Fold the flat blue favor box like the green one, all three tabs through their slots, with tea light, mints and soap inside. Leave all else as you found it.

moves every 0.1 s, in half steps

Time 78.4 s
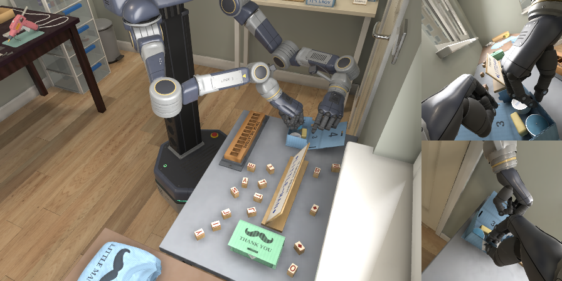C543 R561682462506600498593494464000t516543622i522554624m507554623r490543556l478542551e461631441 L578679449466591475532536588000t521456581i518453624m506456574r490460566l478462559e569661549

R494516503 L471498435e498470456
L474500440
L482510462
L490522485
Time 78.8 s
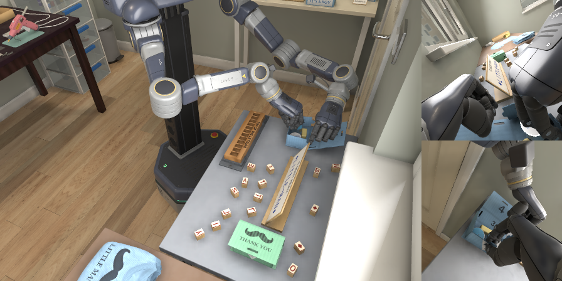C543 R560682463506600498593493464000t516543622i522554624m507554623r490543556l478542551e461631441 L573681438466591475532535588000t521455581i518453624m506456574r490460566l478462559e568656540

L492530501
L487532507
L491520509
L499506508
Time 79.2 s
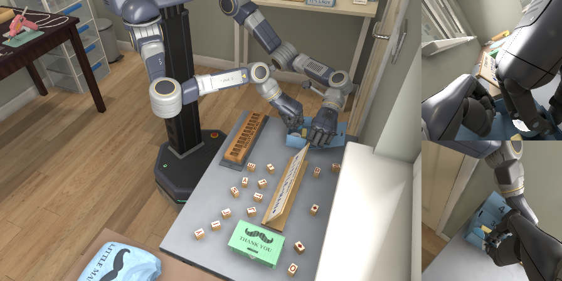C543 R560682463506600498593493464000t516543622i522554624m507554623r490543556l478542551e460631441 L572686439466591475532536588000t521455581i518453624m506456574r490460566l478462559e566659542

L503500510
L505500510
L505500510
L503498508
